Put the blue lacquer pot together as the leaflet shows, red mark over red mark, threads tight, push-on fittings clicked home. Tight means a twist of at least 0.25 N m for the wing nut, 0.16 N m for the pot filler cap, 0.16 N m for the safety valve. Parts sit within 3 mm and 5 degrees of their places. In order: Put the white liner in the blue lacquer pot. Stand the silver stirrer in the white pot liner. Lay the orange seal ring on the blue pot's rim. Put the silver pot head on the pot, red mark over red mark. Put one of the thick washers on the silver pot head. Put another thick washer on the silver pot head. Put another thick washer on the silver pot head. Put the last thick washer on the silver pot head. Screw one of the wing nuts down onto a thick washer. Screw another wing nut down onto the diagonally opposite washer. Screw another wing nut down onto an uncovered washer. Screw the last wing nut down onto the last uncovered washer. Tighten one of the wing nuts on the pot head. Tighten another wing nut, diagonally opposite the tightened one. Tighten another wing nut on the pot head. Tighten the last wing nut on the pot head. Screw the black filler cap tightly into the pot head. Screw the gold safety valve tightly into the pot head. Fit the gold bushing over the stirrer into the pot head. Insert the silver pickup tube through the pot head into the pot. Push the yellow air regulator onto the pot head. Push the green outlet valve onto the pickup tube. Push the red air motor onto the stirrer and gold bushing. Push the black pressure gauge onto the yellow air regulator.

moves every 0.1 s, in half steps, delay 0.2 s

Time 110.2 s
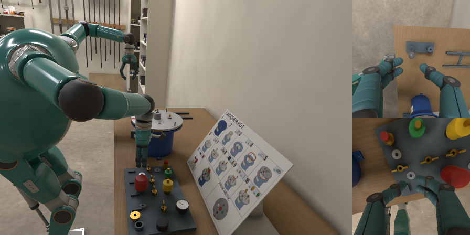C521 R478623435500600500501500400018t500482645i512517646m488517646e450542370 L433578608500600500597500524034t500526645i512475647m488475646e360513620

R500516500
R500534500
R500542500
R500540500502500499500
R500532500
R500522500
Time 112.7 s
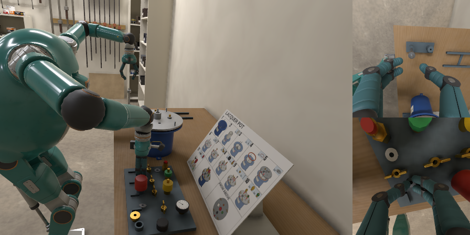C521 R478634435500600500501500400003t500490645i512509647m488510647e451548371 L433578608500600500597500524034t500526645i512475647m488475646e360513620

R500434509
R496414515e504454498
R494404525
R490406535
R488414550
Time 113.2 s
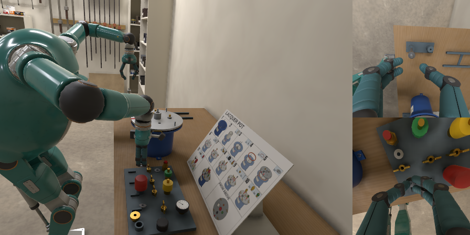C521 R477618438501600500501500400003t500489645i512509647m488510647e451539370 L433578608500600500597500524034t500526645i512475647m488475646e360513620

R484422562
R482428572
R478436578
R476446583e548490572
R476454588e546488582
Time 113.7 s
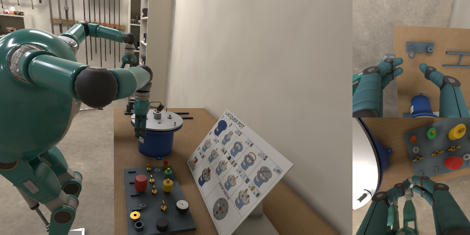C521 R473596454501600500502500400002t500489645i512509647m488510647e461535382 L433578608500600500597500524034t500526645i512475647m488475646e360513620

R476460592
R475466595501500502500
R473476596
R474480598
R475488599
